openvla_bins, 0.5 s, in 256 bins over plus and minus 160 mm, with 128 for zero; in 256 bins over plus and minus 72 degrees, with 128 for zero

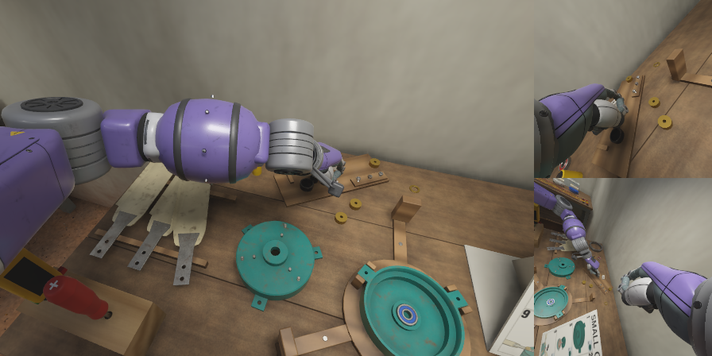R 423 -109 143, 0 65 76, -58 -62 53, 0, tips 33 78 94, 28 106 124, 6 40 64, -10 38 58. L 118 18 564, 4 61 79, -63 63 -46, 0, tips 33 -78 94, 28 -110 122, 6 -40 64, -10 -38 59. Base. Head 17 49. Camera 489, 0 -66 -75

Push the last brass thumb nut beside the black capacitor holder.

128 128 128 128 128 128 0 128 128 128 128 128 128 128 128 128 128 128 128 190 107 145 131 132 130 0 128 128 128 128 128 128 128 128 128 128 128 128 128 128 128 128 128
